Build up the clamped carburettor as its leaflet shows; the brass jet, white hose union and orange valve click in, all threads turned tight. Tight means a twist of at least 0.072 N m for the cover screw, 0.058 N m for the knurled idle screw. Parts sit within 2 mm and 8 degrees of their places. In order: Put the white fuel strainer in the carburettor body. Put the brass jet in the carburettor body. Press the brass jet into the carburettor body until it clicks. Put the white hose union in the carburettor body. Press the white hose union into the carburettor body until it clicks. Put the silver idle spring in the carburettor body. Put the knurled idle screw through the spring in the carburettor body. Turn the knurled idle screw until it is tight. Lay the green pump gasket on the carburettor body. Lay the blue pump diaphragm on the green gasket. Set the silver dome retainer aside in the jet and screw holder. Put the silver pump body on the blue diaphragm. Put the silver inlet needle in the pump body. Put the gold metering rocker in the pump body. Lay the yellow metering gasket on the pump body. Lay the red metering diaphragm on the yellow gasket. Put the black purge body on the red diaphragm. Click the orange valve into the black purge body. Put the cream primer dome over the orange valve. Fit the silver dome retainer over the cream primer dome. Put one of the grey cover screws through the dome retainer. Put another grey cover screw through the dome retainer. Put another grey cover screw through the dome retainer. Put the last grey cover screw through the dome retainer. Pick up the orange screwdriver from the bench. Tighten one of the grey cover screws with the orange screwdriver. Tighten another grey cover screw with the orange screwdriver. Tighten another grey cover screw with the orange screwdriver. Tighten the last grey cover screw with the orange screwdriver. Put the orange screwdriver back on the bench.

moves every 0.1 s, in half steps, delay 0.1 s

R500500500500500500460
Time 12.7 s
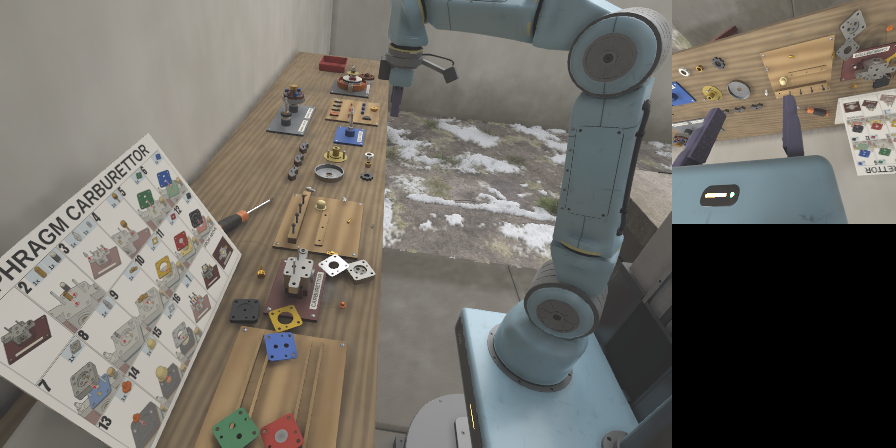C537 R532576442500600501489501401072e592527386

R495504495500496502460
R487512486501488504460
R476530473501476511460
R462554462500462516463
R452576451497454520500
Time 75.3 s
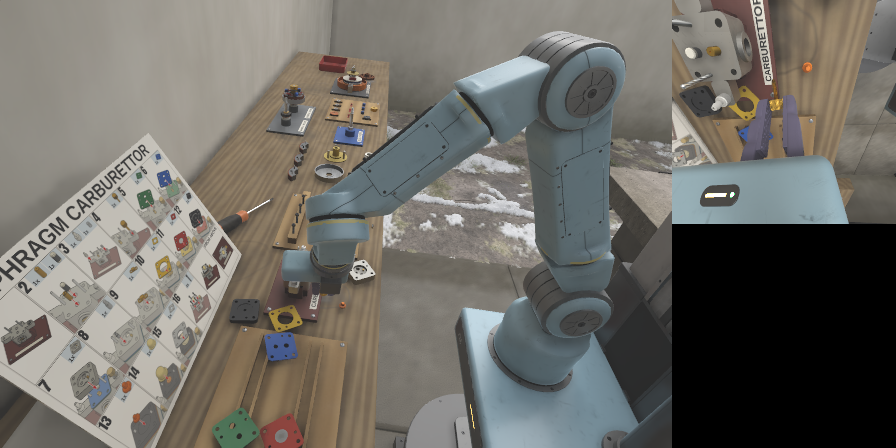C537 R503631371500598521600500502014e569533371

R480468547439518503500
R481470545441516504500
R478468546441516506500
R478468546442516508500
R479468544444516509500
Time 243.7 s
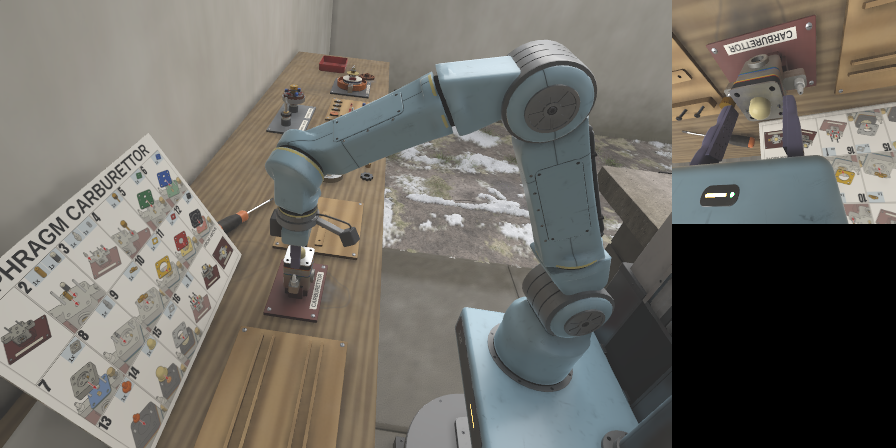C537 R489624378500600501490501400056e562536368

hold
hold
R500482500
R500464500500500500461
R500458506
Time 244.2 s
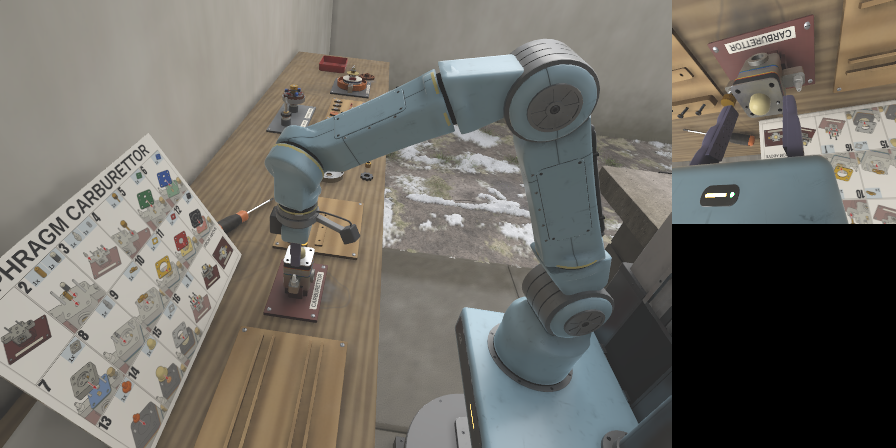C537 R489621378499600501490501400055e563536368

R496468516
R494484542
R489500569
R485514595500502500500
R481522609
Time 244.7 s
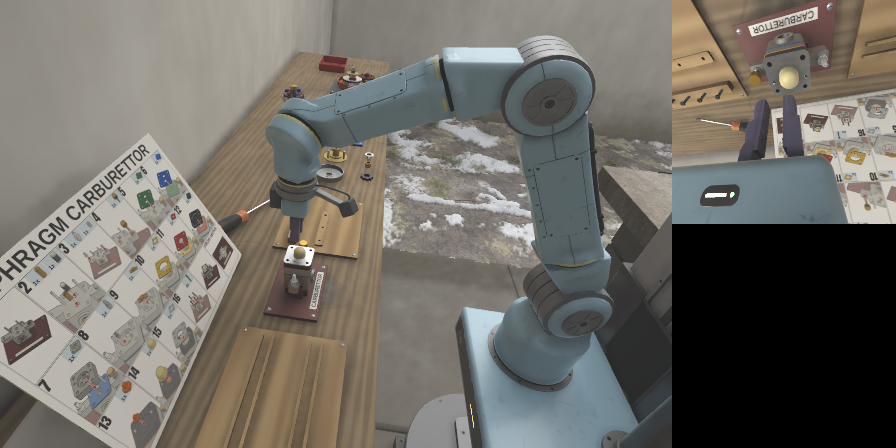C537 R487616389500600501490501401017e563536371

R482522613
R483524611
R488526592
R491528570
R493530535
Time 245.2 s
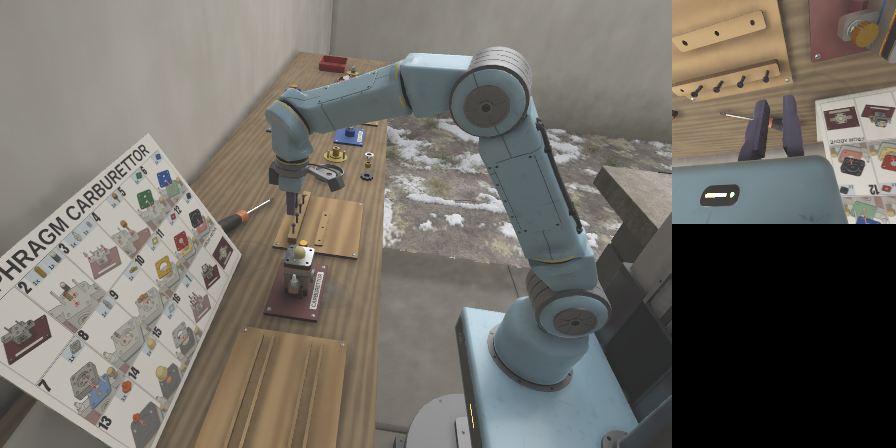C537 R483623417500600501489501401017e554543383

R497530512
R500520502
hold
hold
hold
R500514500
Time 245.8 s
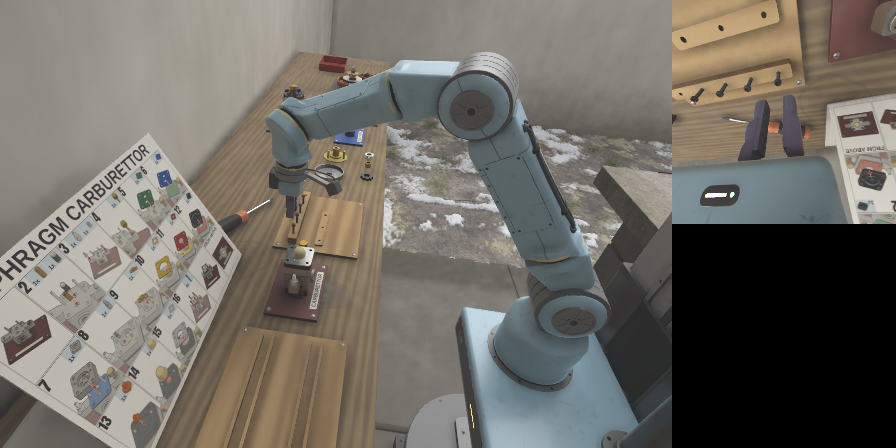C537 R483628420500600501489501401017e551545386

R500528500500502498500
R500534502
R500530500
R501522502
R501512502
